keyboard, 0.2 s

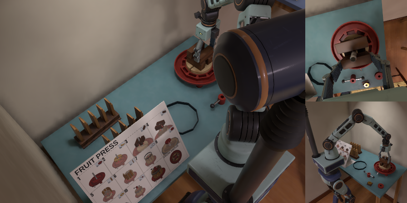R 182 982 954, -1 100 0, 72 0 70, 95. Base. Camera 1919, -5 82 57, 100 7 0

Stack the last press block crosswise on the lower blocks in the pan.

> x9
